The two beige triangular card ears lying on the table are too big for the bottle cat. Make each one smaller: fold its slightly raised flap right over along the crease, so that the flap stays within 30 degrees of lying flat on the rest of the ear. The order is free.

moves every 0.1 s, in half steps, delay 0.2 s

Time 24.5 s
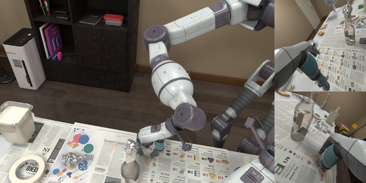C541 R520688371497600501402497518012t521536653i523581655m509554593e530619479 L567648308500600500582500558119t521513652i530370654m506370654e669670348

R500500500
hold
hold
hold
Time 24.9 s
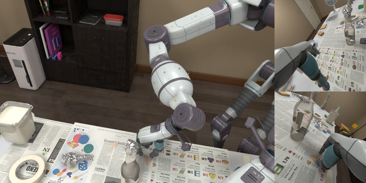C541 R520688372497600500402497518011t521536653i523581655m509554593e530620479 L568647308500600500582500558119t521513652i530370654m506370654e669670348

hold
hold
R500502500
hold
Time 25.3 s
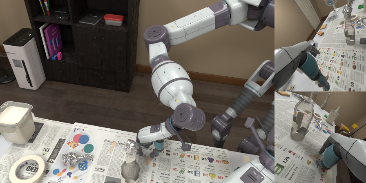C541 R520688371497600500402497518011t521536653i523581655m509554593e530620479 L568647308500600500582500558119t521513652i530370654m506370654e669670348

R500504500
Rt500500501
hold
hold
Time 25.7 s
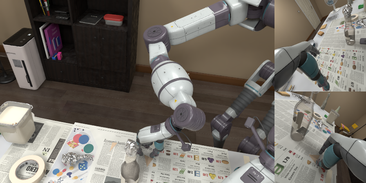C541 R520688371497600500402497518011t521536653i523581655m509554593e530620479 L568647308500600500582500558119t521513652i530370654m506370654e669669348

R503504499t500501500i500497500
R505502498t500505500i501494500
R510502499501500503500t500506500
R510502499501500507500i501494500
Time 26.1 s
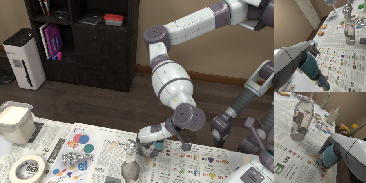C541 R520688371497600500402497518008t521539653i523579655m509554593e530620479 L568648308500600500582500558119t521513652i530370654m506370654e669670348

R513502498504500514500t500505500i500499500
R514502499504502521500t500505500
R516502495506502531500t500505500i500501499
R518502496507500536500t500504500
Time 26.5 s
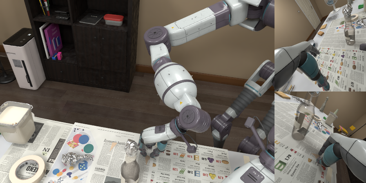C541 R522688371490600502402490517000t522545653i524575656m509554593e531620477 L568647308500600500582500558119t521513652i530370654m506370654e669670348

R518504496508500539500t500504500e512500454
R516504495508500539500t500503500e513492448
R515504494508500534500t500503500i500501500e505458434
R512506495506500531500e500408410
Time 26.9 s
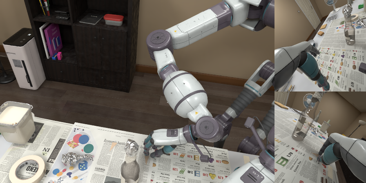C541 R525688371465593506408464517000t522552653i524576655m509554593e533621469 L568648308500600500582500558119t521513652i530370654m506370654e669670348

R503502499504502521500t500501500i500497500m500500499e500410424
R496496502t500501499i500494499m500499496e501446462
Rt500502499e500478488
Rt500503499i501496499m500500496
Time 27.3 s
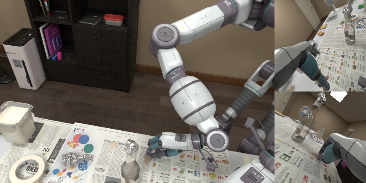C541 R526688370447585509417447515000t522555653i524575655m509554593e534607454 L568648308500600500582500558119t521513652i530370654m506370654e669669348

Rm500500496
Rt500497501i500500501m500501504
Ri500497501
hold
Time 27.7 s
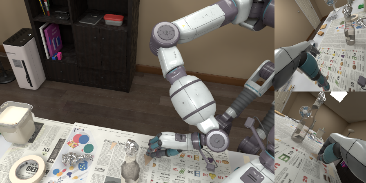C541 R526687370448585510417447515000t522555652i524573655m509554588e534604452 L568648308500600500582500558119t521513652i530370654m506370654e669669348

Ri501494500
Rt499494500i500498499
R500498500t500491500i500502499
R499496502499500497500t500490500
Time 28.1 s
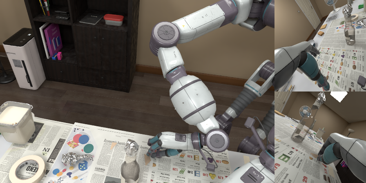C541 R526687370448585510416447515000t522552653i524570656m509555593e534604452 L568647308500600500582500558119t521513652i530370654m506370654e669669348

R493492501497500485500t500491500i500504500
R488488500495500472500t500493501
R487486502494500467500t500496501
R490486501493500464500t500501500e477484549
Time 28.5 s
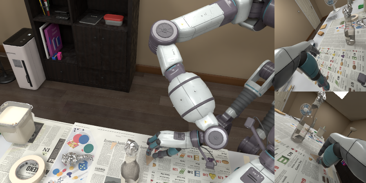C541 R525686370455589508413454516001t521543653i524572655m509555593e533603455 L568648308500600500582500558119t521513652i530370654m506370654e669669348

R493488501493504464500t500503500e482488545
R492492502493506464500e484494544
R492494502491506463500
R492494502492506466500
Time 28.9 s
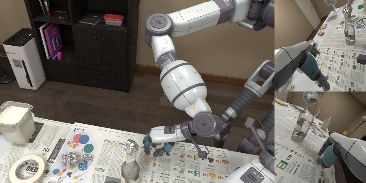C541 R525684370480598504404479520001t521542653i524573655m509555593e528601464 L568647308500600500582500558119t521513652i530370654m506370654e669670348

R494496503494504478500
hold
hold
R501498498
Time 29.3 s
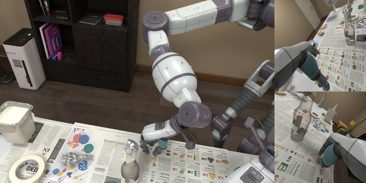C541 R524683371500600500403500524000t521543653i524573655m509555593e526601472 L567647308500600500582500558119t521513652i530370654m506370654e669670348

Rt500498500i501496499
Rt500497500
Ri501496499
Rt500496500i501496499
Rt500496500i501496499
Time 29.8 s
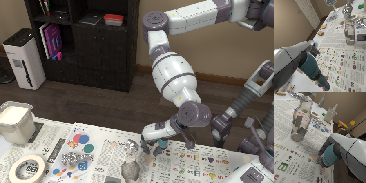C541 R524683371500600500403500524001t521541653i525570654m509555593e526601473 L567648308500600500582500558119t521513652i530370654m506370654e669670348

Rt500496501i501496499
Rt499495501i501497499
Rt499495500i501498499
hold
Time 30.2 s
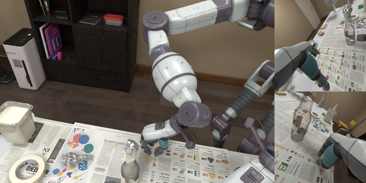C541 R524683371500600500403500524003t521537654i526565653m509555593e526601473 L567648308500600500582500558119t521513652i530370654m506370654e669670348

Rt500497500i501499499
Rt499495500i501499499
Rt499495500i501498499
Rt499495500i501498499
